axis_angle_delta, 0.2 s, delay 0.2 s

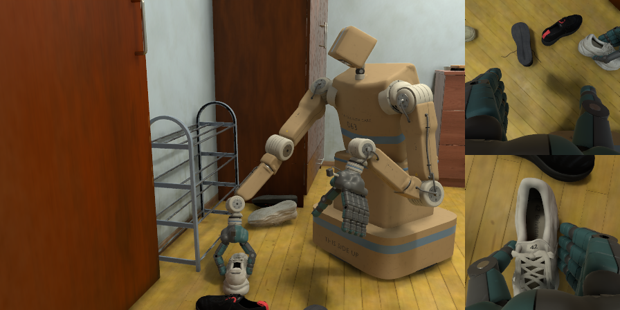R 741 -109 56, 24 35 -91, 84 -55 1, 82, tips 0 -62 180, 43 45 184, 14 45 184, -14 45 184, -43 46 184. L 524 244 347, 42 0 -91, 0 -100 0, 156, tips 0 97 180, 43 -93 183, 14 -93 183, -14 -93 183, -43 -93 183. Camera 1498 1263 894, -47 -85 -22, -87 49 -2

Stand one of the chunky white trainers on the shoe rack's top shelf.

right position: 0.0 0.0 0.0; rotation: 0.60 0.54 -0.60 0.2; gripper: 3.9; thumb: 0.0 3.4 -0.4; index: 0.0 -1.3 -0.2; middle: 0.0 -1.3 -0.2; ring: 0.0 -1.3 -0.2; little: 0.0 -1.2 -0.2
left position: 0.0 0.0 0.0
